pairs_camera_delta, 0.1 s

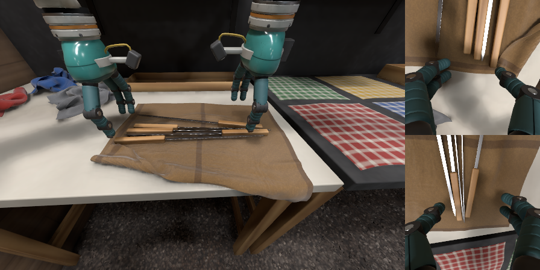R 96 -61 309, -1 67 74, -4 -74 67, 92, tips 0 -55 146, 12 54 147, -12 54 147. L -192 -40 308, 0 76 65, 5 65 -76, 73, tips 0 46 146, 12 -44 147, -12 -44 148. Base. Head -3 40. Camera 212, 0 -77 -64

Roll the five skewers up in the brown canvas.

R: position x=-1 y=+1 z=+2 grip=+1 thumb thumb_x=+0 thumb_y=+0 thumb_z=+0 index index_x=+0 index_y=+1 index_z=+0 middle middle_x=+0 middle_y=+0 middle_z=+1 | L: position x=+14 y=-5 z=-3 rotation rx=+1.7 ry=+0.0 rz=+0.0 grip=+19 thumb thumb_x=+0 thumb_y=+9 thumb_z=-1 index index_x=+0 index_y=-11 index_z=-1 middle middle_x=+0 middle_y=-10 middle_z=-1 | base forward=+0 left=+0 turn_left=+0.0 | head pan=+0.1 tilt=-0.2
